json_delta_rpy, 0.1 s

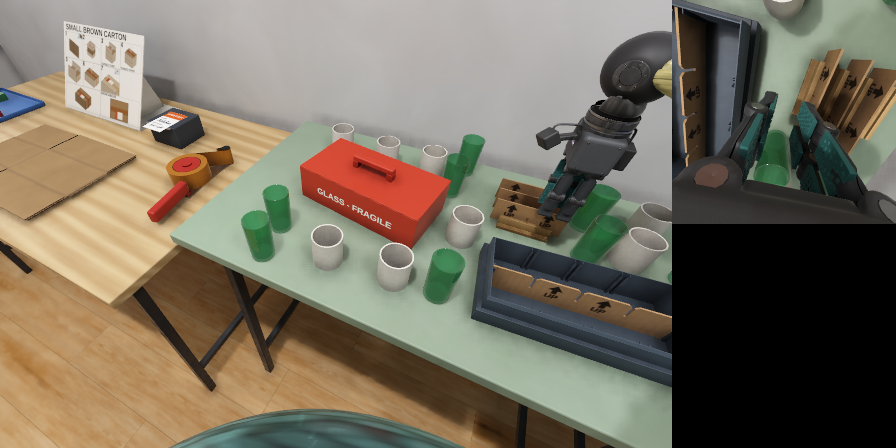R 657 -251 116, -1 0 -100, 98 -19 -1, 26. Base. Camera 129 21 498, 69 19 -70, 26 -96 0

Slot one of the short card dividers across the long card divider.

{"arm": {"position": {"x": 11.6, "y": 3.8, "z": -1.4}}}
